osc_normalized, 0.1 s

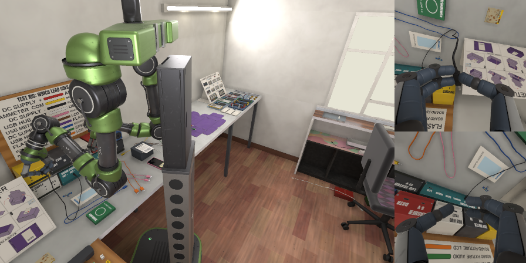R 416 -170 1036, 29 4 -96, -5 100 3, 19, tips 0 -19 130, 12 17 131, -12 17 131. L 467 164 1120, 15 -2 -99, 39 92 4, 5, tips 0 6 127, 12 -17 129, -12 -15 131. Base. Camera -263 799 1757, 7 -86 -50, -100 -9 2

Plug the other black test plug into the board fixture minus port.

[0.000, 0.000, 0.000, 0.000, 0.000, 0.000, 0.69, 0.000, 0.000, 0.000, 0.000, 0.000, 0.000, 0.000, 0.000, 0.000, 0.000, 0.000, 0.000, 0.000, 0.000, 0.000, 1.00, 0.000, 0.000, 0.000, 0.000, 0.000, 0.000, 0.000, 0.000, 0.000, 0.000, 0.000, 0.000]
